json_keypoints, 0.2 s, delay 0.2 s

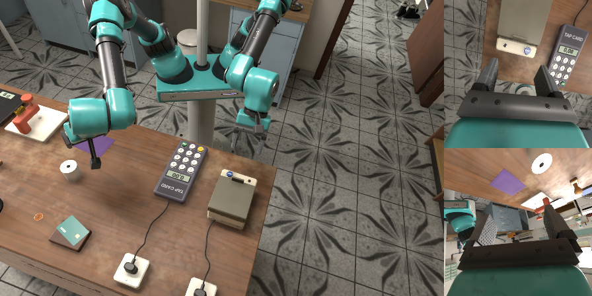R 640 -421 202, -43 -32 -84, 46 -88 10, 88. L 717 49 190, 42 -20 -88, -39 -92 2, 68. Camera 1217 -156 867, -59 15 -80, 16 99 7
{"right": {"points": [691.3, -382.4, 303.8, 615.0, -373.5, 197.0, 665.1, -468.6, 207.9]}, "left": {"points": [665.8, 72.6, 296.5, 699.4, 8.3, 191.2, 734.1, 89.7, 189.7]}}

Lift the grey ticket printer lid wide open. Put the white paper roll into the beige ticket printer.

{"right": {"points": [729.0, -392.1, 221.1, 635.3, -409.8, 131.3, 704.1, -489.0, 136.6]}, "left": {"points": [702.3, 57.2, 262.4, 744.6, -12.7, 164.0, 783.8, 66.6, 164.2]}}
